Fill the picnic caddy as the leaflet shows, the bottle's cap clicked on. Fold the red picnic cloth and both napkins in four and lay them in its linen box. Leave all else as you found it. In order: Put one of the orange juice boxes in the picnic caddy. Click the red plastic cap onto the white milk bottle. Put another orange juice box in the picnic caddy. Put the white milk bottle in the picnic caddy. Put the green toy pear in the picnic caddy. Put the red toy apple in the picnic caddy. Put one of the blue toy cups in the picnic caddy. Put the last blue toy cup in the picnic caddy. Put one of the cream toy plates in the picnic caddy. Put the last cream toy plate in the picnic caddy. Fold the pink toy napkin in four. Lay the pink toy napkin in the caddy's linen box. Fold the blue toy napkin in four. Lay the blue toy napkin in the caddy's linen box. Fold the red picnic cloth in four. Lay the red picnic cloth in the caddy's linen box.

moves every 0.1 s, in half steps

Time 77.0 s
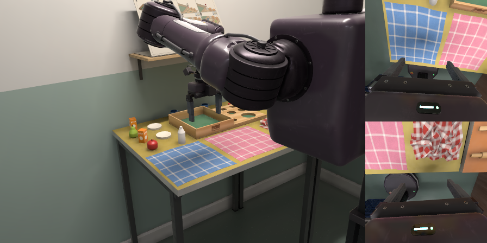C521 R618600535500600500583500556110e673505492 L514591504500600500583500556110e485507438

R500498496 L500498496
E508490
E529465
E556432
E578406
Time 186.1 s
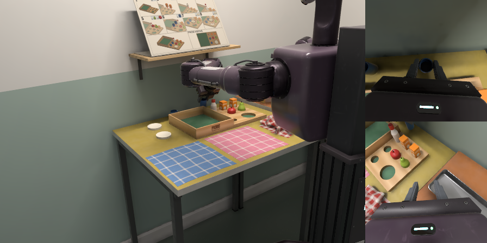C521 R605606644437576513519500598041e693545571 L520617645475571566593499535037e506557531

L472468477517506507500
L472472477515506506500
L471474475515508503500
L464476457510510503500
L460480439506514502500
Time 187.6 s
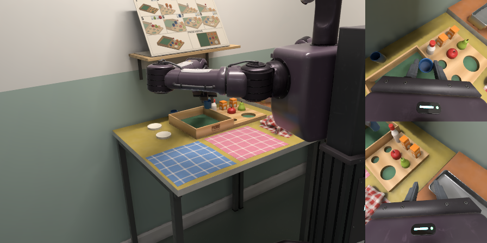C521 R605606643437576513519500598041e692544571 L526608607517572567597500476037e479551494

L564500507489522502500
L564500507490522503500
L564500504490522503500
L558502502490520503500
L536510504494514501500
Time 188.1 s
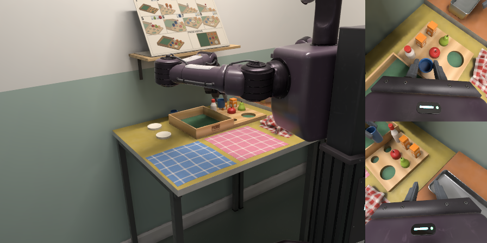C521 R605606644437576513519500598041e692544571 L543609609527579555590499457037e484548506

L514520505
L500528503
L498532499
L500536497e502510504
L500532497
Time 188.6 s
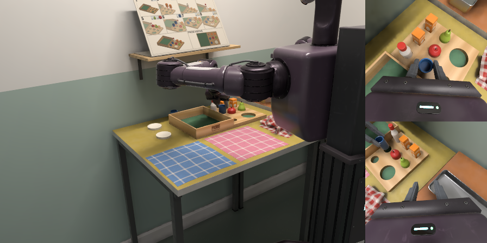C521 R605606644437576513519500598041e692544571 L544618610528579555590498456037e485551508

L500516497
L500504497
hold
R500498497
hold
L500500500
L500502500
L500504497
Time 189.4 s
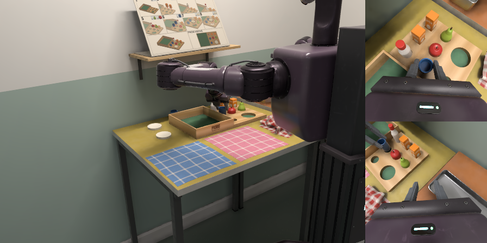C521 R605606644437576513519500598041e692544571 L544620610528579555590498456037e486552509

L500506497
L500506497
L500506497
L500506497
L501508498
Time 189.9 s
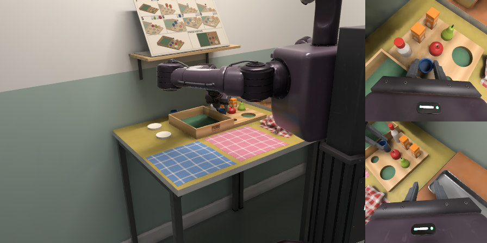C521 R605606644437576513519500598041e692544571 L544622610528579555590498456037e486553509

L501508498
L500508497
hold
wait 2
L501498498
hold
